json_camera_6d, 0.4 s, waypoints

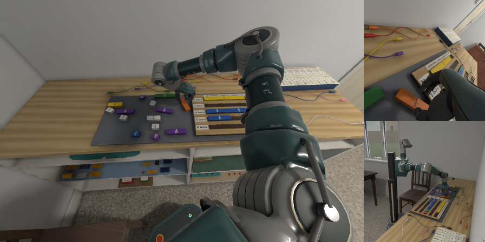R 16 -112 703, 4 60 80, 90 -37 23, 33, tips 15 23 124, 24 71 125, 7 71 126, -10 40 66, -22 39 59. Base. Head -32 52. Camera 538, 0 -61 -79
{"arm": {"position": [0.016, -0.112, 0.703], "rotation": [-0.429, -0.713, 0.554, 0.902, -0.366, 0.227], "gripper": 0.033, "thumb": [0.015, 0.023, 0.124], "index": [0.024, 0.071, 0.125], "middle": [0.007, 0.071, 0.126], "ring": [-0.010, 0.040, 0.066], "little": [-0.022, 0.039, 0.059]}, "base": [0.000, 0.000, 0.000], "head": [-0.558, 0.910]}

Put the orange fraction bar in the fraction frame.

{"arm": {"position": [0.015, -0.097, 0.720], "rotation": [-0.422, -0.715, 0.558, 0.905, -0.365, 0.218], "gripper": 0.025, "thumb": [0.015, 0.028, 0.124], "index": [0.024, 0.067, 0.125], "middle": [0.007, 0.065, 0.126], "ring": [-0.010, 0.040, 0.066], "little": [-0.021, 0.039, 0.059]}, "base": [0.000, 0.000, 0.000], "head": [-0.557, 0.910]}
